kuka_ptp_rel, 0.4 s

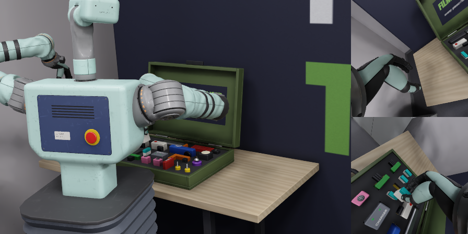R joints 70 30 -57 101 93 -96 38, 444 14 131, -2 -25 -97, 38 90 -24, 8, tips 13 29 104, 18 49 105, 4 50 105. L joints 76 104 -52 131 108 -81 76, 415 313 311, 0 0 -100, -100 0 0, 44, tips 13 -11 105, 18 -68 106, 3 -68 106. Torso joints 282. Base. Camera -1389 -787 780, 90 33 -29, 32 -94 -6

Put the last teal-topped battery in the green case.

R: PTP_REL {A1 -0.87, A2 -7.08, A3 -1.85, A4 -8.47, A5 -3.76, A6 3.78, A7 -9.01}
R: GRIP(0.0)
L: PTP_REL {A1 0.06, A2 -0.10, A3 0.01, A4 0.03, A5 0.01, A6 -0.15, A7 0.14}
L: GRIP(44.4)
